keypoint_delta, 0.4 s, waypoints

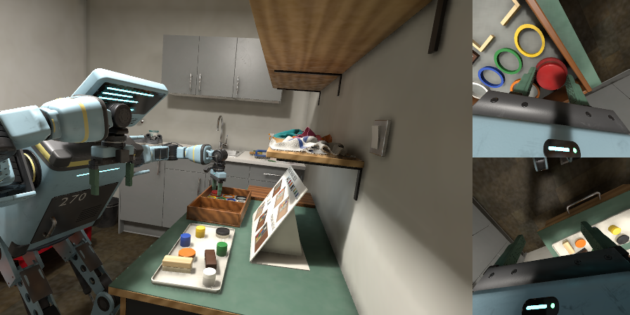R -346 230 741, 0 100 0, 39 0 92, 110. L -74 419 1405, -1 100 0, -49 -1 87, 58. Base. Camera 1259, 1 15 99, 100 -9 0

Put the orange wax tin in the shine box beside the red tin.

R500500500 L500442481499499499501499500
